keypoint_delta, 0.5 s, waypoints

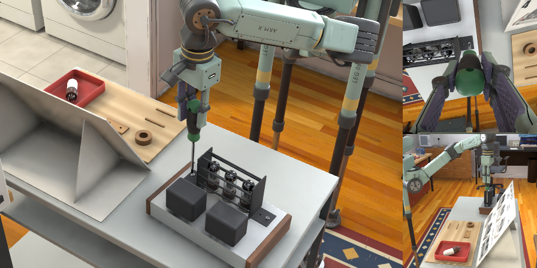R 21 805 1000, 0 100 0, -70 0 72, 31. Base. Camera 1037, 3 65 76, 100 -4 0

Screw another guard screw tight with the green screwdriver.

R502499499502500550500500449 B500500500
